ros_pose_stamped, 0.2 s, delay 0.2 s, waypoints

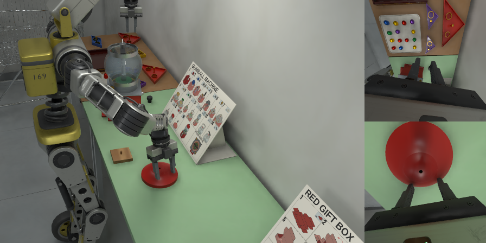R 318 -366 43, 6 -26 -96, 97 23 0, 60. L 420 446 317, 0 0 -100, 97 -26 0, 26. Base. Camera -103 -1436 1024, 34 77 -54, 93 -38 5
right_pose: {position: {x: 0.3175, y: -0.3663, z: 0.0435}, orientation: {x: 0.616, y: 0.776, z: -0.082, w: 0.106}}
right_gripper: {position: 0.0597}
left_pose: {position: {x: 0.4198, y: 0.4464, z: 0.3173}, orientation: {x: -0.793, y: -0.610, z: 0.000, w: 0.001}}
left_gripper: {position: 0.0261}
base: {forward: 0.0000, left: 0.0000, turn_left: 0.000}

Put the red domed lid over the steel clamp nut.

right_pose: {position: {x: 0.3052, y: -0.3189, z: 0.0400}, orientation: {x: 0.617, y: 0.776, z: -0.084, w: 0.103}}
left_pose: {position: {x: 0.4203, y: 0.4462, z: 0.3163}, orientation: {x: -0.792, y: -0.610, z: 0.000, w: -0.002}}
base: {forward: -0.0003, left: 0.0000, turn_left: 0.000}
